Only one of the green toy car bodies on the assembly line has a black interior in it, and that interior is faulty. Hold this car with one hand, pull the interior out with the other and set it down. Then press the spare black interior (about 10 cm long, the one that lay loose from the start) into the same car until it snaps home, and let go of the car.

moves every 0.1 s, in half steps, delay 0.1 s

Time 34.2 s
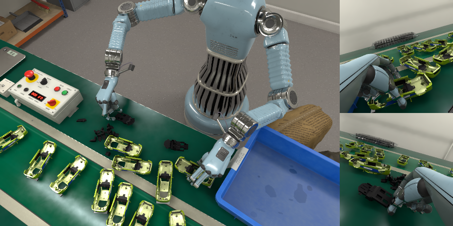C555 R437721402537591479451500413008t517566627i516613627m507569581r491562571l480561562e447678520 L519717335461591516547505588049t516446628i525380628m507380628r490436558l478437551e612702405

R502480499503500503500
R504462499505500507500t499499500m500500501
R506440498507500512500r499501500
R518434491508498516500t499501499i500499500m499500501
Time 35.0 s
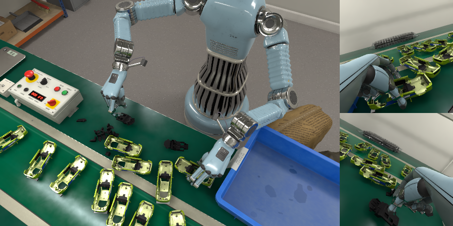C555 R451706395516598493457500410007t517567626i517612627m506569581r491563571l480561562e447671507 L520717335461591516547505588049t516446628i525380628m507380628r490436558l478437551e612702405

R595504450513486523500e521508413
R597504450513486523500e527504411
R597504450513486523500e535500408
R595506450513486523500e541498408
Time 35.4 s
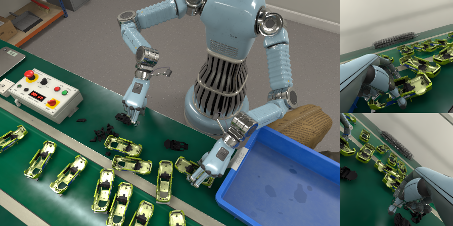C555 R471707384498600504466503406007t517567626i516611627m506569581r491563572l480561563e453672487 L519717335461591516547505588049t516446628i525380628m507380628r490436558l478437551e612702405

R595506452513486523500e550494409
R595506452513486523500e557492411
R595504450510486522500e566488412
R595508452512486521500
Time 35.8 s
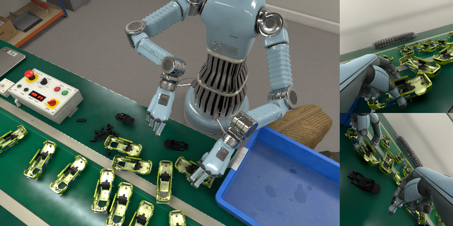C555 R491708374480597512475507403007t517567626i516611627m506569581r491563572l480561563e466670467 L519717335461591516547505588049t516446628i525380628m507380628r490436558l478437551e612702405

R595506452513486523500
R590506454510488522500
R570504466506490517500
R547502478504492511500
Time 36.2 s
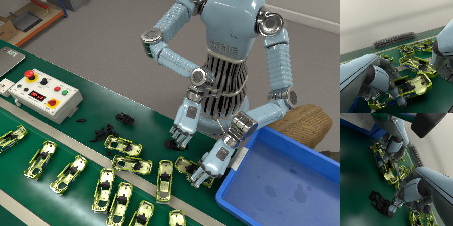C555 R509709364464591518482512402007t517567626i516611627m506569581r491563572l480561563e483668451 L520717335461590516547505588049t516446628i525380628m507380628r490436558l478437551e612702405

R522502490502496506500
hold
Rt500500499
Rm499500501
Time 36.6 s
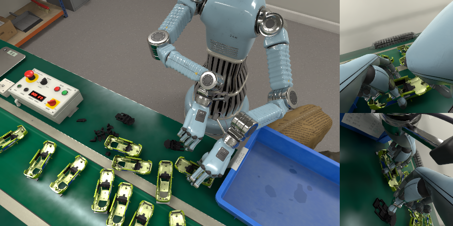C555 R512710363461590518484513402007t517567626i516611627m506569581r491563572l480561563e487667450 L519717335461591516547505588049t516446628i525380628m507380628r490436558l478437551e612702405

R500504500t500499500
R500520500m500500501
R500536500m500500501
R500540500t499499500e499516503
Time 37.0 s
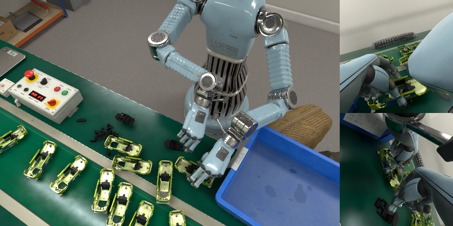C555 R512714363461590518484513402007t518567626i516611627m506569581r491563572l480561563e487670450 L519717335461590516547505588049t516446628i525380628m507380628r490436558l478437551e612702405

R500534500
R500524500m501500500
R498520501t499500500
R498518501
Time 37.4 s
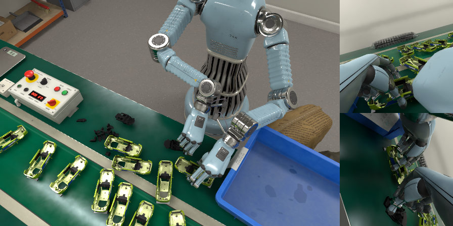C555 R512720363461590518484513402007t517567626i516611627m506569581r491563572l480561563e487672450 L519717335461591516547505588049t516446628i525380628m507380628r490436558l478437551e612702405

R500514500
R503508501
R501506502
hold
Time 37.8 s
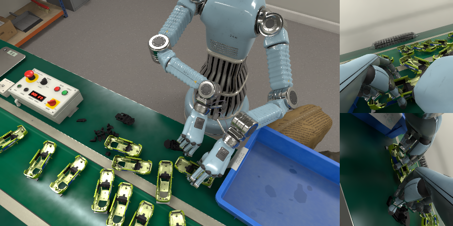C555 R512721363461590518484512402007t517567626i516611627m507569581r491563572l480561563e487673450 L519717335461591516547505588049t516446628i525380628m507380628r490436558l478437551e612702405

Rt499503502i500495501
Rt499505500
Rt499504501i501499501
Ri501496500m500500498r500500498l500500499
Rt499503499i501494499m501499496r500499496l501500496
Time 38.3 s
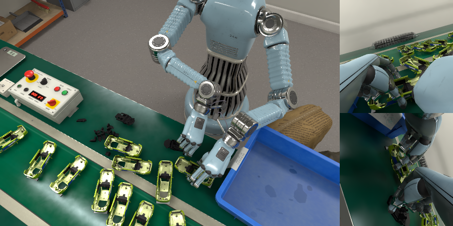C555 R512721363461590517484512402000t518572628i516609627m507568582r491563572l480561563e487673450 L519717335461590516547505588049t516446628i525380628m507380628r490436558l478437551e612702405

Ri501493499m501499496
Rt498502499m501499496r500500496l501500496
Rr500500496l501500497
Rt498503500r500500496l501500497
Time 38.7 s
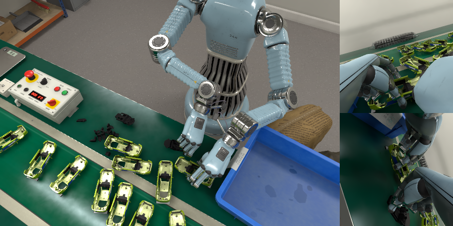C555 R512721363461590518484512402000t518572627i516608627m507567581r491562568l480561559e487673450 L519717335461590516547505588049t516446628i525380628m507380628r490436558l478437551e612702405

Rt498505498i501492500m501499496r499500496l500500497
Rt498503498i501493500m501499495r499500496l500500497
R501498502t498502498i501494500r499501498l500501498
R499476503501500497500t498501499i501495500m501502496r499502499l501500500
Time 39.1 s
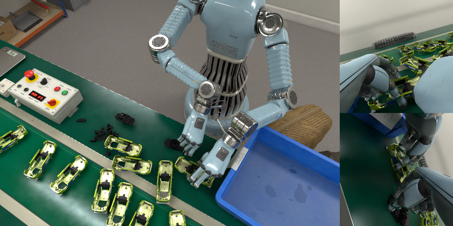C555 R512721363461590518484512402000t518573627i516608627m506562581r491561563l479561554e487673450 L519717335461590516547505588049t516446628i525380628m507380628r490436558l478437551e612702405

R499456503500500494500m501503498r500502502l501500502
R495450504496502482500m501504498r500501503l501499504
R491460505492504471500i500496500m501504499r500501504l501499504
R488470507488504468500t497501499r500500503l501499503
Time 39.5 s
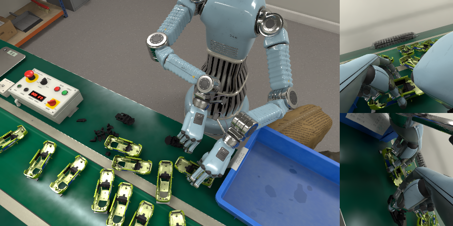C555 R512713363470594516484511402000t518573627i516608627m506564580r491563565l479561557e482671453 L519717335460590516547505588049t516446628i525380628m507380628r490436558l478437551e612702405

R489476506488504466500m501503499r500500503l501500502e460508530
R490482508489506466500l501500502e462510531
R490482508489506466500t499502499
R490484508489504466500m500501500r499501501
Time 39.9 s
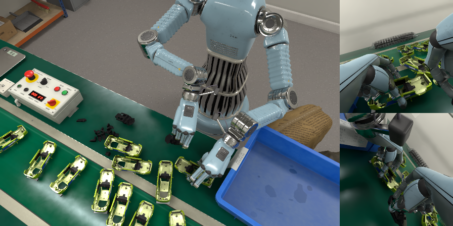C555 R511708365496600508483507402000t517572627i516608628m507568580r491563569l479561560e473674460 L519717335461590516547505588049t516446628i525380628m507380628r490436558l478437551e612702405

R489484506488504466500l501500501
R488486507488504466500r500500501 Lt500484499i500512499
R490488508489504466500
R491490505489506466500
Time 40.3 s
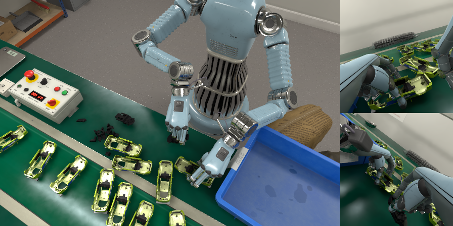C555 R510705366522598499481503402000t517572626i516608628m507568580r491563570l479561561e467680467 L519717335461590516547505588049t516446628i526380628m507380628r490436558l478437551e612702405

R491492505489506466500
R491492505489504466500
R493494505489504466500
R493496505490504467500
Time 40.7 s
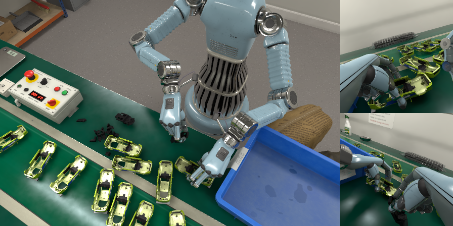C555 R509702366544590491478501402000t517572626i516608628m507568580r491563570l479561561e465685472 L519717335461590516547505588049t516446628i526380628m507380628r490436558l478437551e612702405

R494498502490506467500e491532529
R496500501489506466500
R496502501489504466500
R497502503489504466500
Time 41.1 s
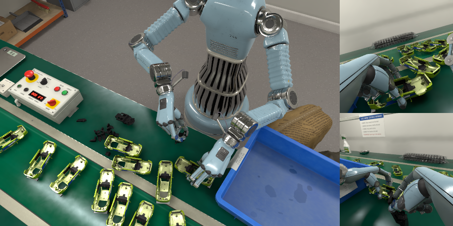C555 R509701366567572481474499403000t517572626i516608628m507568580r491563570l479561561e463695480 L519717335461590516547505588049t516446628i526380628m507380628r490436558l478437551e612703405

R496504501489506466500
R498504501489506466500
R498504501489504466500
R499504503489504466500
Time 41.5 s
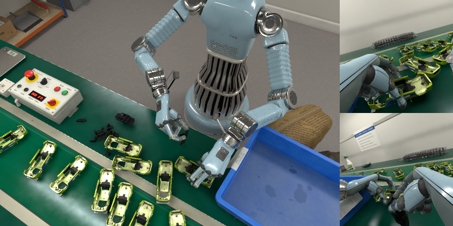C555 R509701366582550474470499405000t517572626i516608628m507568580r491563570l479561561e466704485 L519717335461590516547505588049t516446628i526380628m507380628r490436558l478437551e612703405

R497504503490504467500
R498504501493504475500
R500502500496504482500
hold
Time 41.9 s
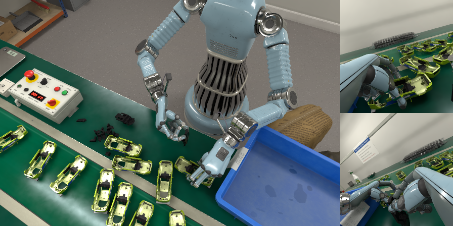C555 R509701366590530468467500406000t517572626i516608628m507568580r491563570l479561561e469710488 L519717335461590516547505588049t516446628i526380628m507380628r490436558l478437551e612703405

R500498500499500498500
hold
hold
R498512501
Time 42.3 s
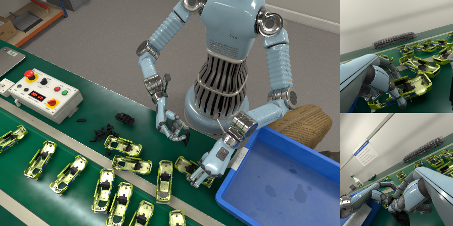C555 R509700366591528468467500406000t517572626i516608628m507568580r491563570l479561561e469710488 L519717335461590516547505588049t516446628i526380628m507380628r490436558l478437551e612703405

R492520503
R485516506
R476508509501500502500
R472504510501500504500
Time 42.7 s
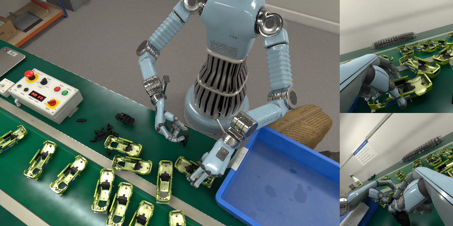C555 R507703367591528468467500406000t517572626i516608628m507568580r491563570l479561561e468711489 L519717335461590516547505588049t516446628i526380628m507380628r490436558l478437551e612703405

R470504511502500506500e480482514
R470504511503500509500e480480514
R472504510505500513500
R472506510507500519500
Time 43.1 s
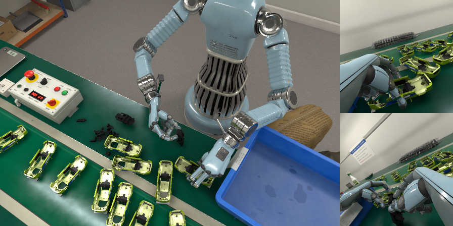C555 R500705369589534469466500406000t517572626i516608628m507568580r491563570l479561561e464707493 L519717335461590516547505588049t516446628i526380628m507380628r490436558l478437551e612702405

R474508510508500523500
R476508509510500526500
R479508508511500530500 Lt502484499m499514497
R483508506512498532500
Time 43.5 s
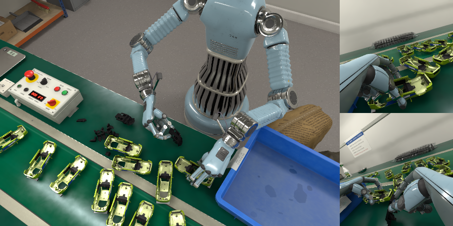C555 R494707371582548471466500406000t517572626i516608628m507568580r491563570l479561561e461703494 L519717335461590516547505588049t516446628i526380628m507380628r490436558l478437551e612702405

R487508505512500532500
R489508504510500533500
R491508503511500534500
R494508502512500532500
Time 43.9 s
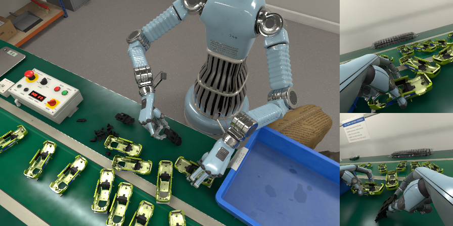C555 R490710373568569476467500406000t517572626i516608628m507568580r491563570l479561561e458697492 L519717335461590516547505588049t517446628i526380628m507380627r490436558l478437551e612702405

R496506501512500532500
R496506501512500532500
R496506501511500530500
R499506503507500519500
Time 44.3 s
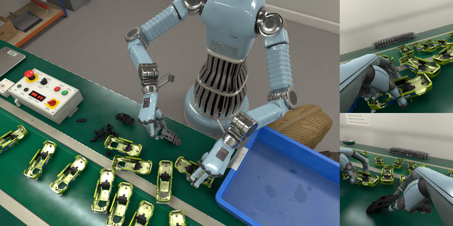C555 R488713374546587483466500406000t517572626i516608628m507568580r491563570l479561561e457690487 L519717335461590516547505588049t517446628i526380628m507380627r490436558l478437551e612702405

hold
hold
hold
R494510502498498488500
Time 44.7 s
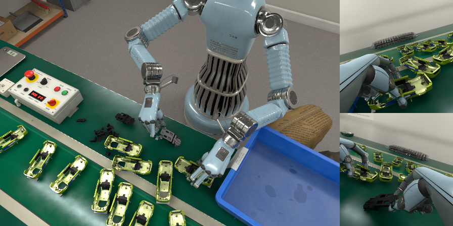C555 R488713374541590485466500406000t517572626i516608628m507568580r491563570l479561561e457690487 L519717335461590516547505588049t517446628i526380628m507380627r490436558l478437551e612702405

R486522503495498474500
R482526504493498470500
R485524506494498472500
R489522504494498479500
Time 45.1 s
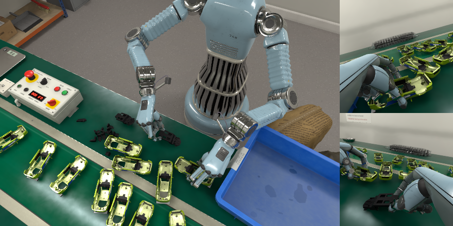C555 R486717374556581483468502405000t517572626i516608628m507568580r491563570l479561561e457695492 L519717335461590516547505588049t517446628i526380628m507380627r490436558l478437551e612702405

R492518503494500485500e501512515
R496516501496500489500e502508510
R496514501497502491500t500502500i501497500
R498508501t500501500i500499500
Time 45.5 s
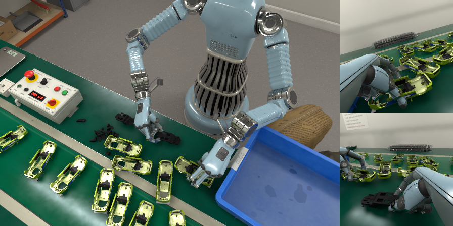C555 R485721375565573481469503405000t517572626i516608628m507568580r491563570l479561561e458697495 L519717335461590516547505588049t517446628i526380628m507380627r490436558l478437551e612702405

Rt500499500i500501500l500501500
Rt500497500i500503500l500501500
Rt500496502i500505500l500499500
Rt500492499i500506500m500500501r500500501l501499501
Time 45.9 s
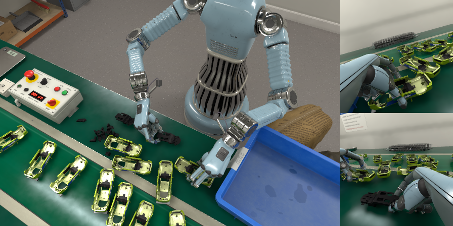C555 R484722375566572480468502405003t517570627i516610628m507568580r491563570l479561561e458698495 L519717335461590516547505588049t517446628i526380628m507380627r490436558l478437551e612702405

Rt500496500i500502500
R500500500t499499499m500500501l501500501
Rt500502499
Rt499502498m500499501
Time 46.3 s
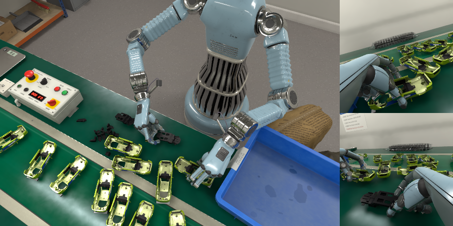C555 R484722375566572480468502405013t517562628i516613628m507570581r491563571l479560562e458698495 L519717335461590516547505588049t517446628i526380628m507380627r490436558l478437551e612702405

Rt499503499r499500501
Rt499502499i500499499 Lt500484499i498512498m499513497
hold
hold
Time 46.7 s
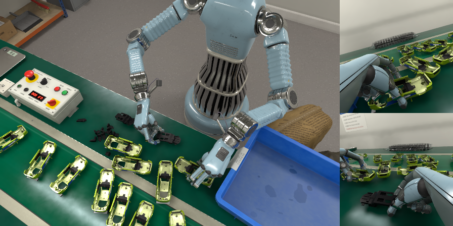C555 R484722375566572480468502405010t517564627i516612627m507570581r490562572l479560562e458698495 L519717335461590516547505588049t517446628i526380628m506380627r490436558l478437551e612702405

hold
R498502501501496497500t499500500i500501500
R494502500500494494500
R491502499500494494500
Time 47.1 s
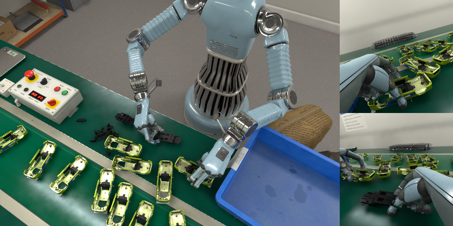C555 R484722375568571481470503405010t517564627i516612627m507570581r490562572l479560563e458698495 L519717335461590516547505588049t516446628i525380628m506380627r490436558l478437551e612702405

R493502498500494494500
R493502498500494494500
R493502498500496494500
R496502499501498496500
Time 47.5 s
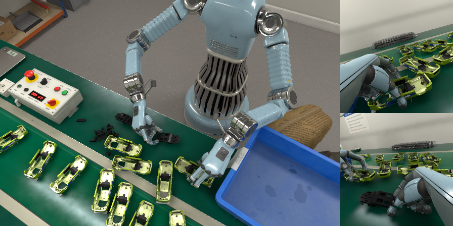C555 R483722375572568484474504403011t517564627i516613627m507569582r490562572l479560562e458698494 L519717335460590516547505588049t516446628i525380628m506380627r490436558l478437551e612702405

R498504501
Rl501501501
hold
R500504500t500499500i500499500
R499504498t500501500i500497500m500499498r500500498l501500498
R501502497m500499496r500500496l501500497
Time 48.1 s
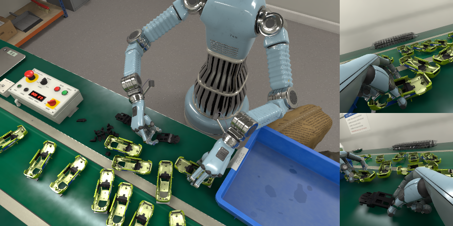C555 R482722375572567484475504403011t517563627i516612627m507569582r490563572l480561563e458698493 L519717335460590516547505588049t516446628i525380628m506380627r490436558l478437551e612702405

Rt500502500m500499496l501500497 Lt499484499m500513497
Ri500502500m500500501r500500501l500500502
hold
Rt499503499i500495500
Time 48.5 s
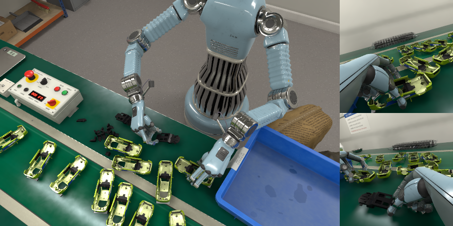C555 R482722374573567485475505403009t517565627i516611627m506569580r491562570l479561561e459698493 L519717335460590516547505588049t515446628i525380628m507380627r490436558l478437551e612702405

R500502500i500495500r500501501l501500501
Rt499504500i500495500 L500502500
Rt500504501i500497500
Rt500505500
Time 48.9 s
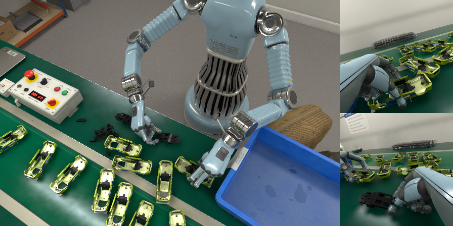C555 R482722374573567485475505403005t517568627i516608627m506569581r491563572l480561563e459698493 L519717335461590516547505588049t515446628i525380628m507380627r490436558l478437551e612702405

Rt499504501
Rt499503498i501495499m501499497r499500497l500500497
Rt499503498i501493499m501499496r500499496l501500496
Rm501499496
